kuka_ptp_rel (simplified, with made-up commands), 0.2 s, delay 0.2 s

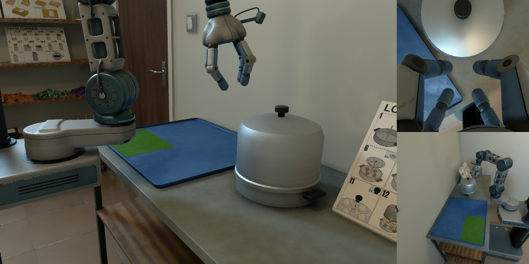R joints 21 23 -14 106 -9 75 133, 460 -264 1129, 19 -13 -97, -96 -22 -16, 51, tips 0 -35 157, 35 0 158, 0 35 157, -34 0 157. Torso joints 582. Base. Camera -79 -905 1243, 54 79 -29, 83 -56 1

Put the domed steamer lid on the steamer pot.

END
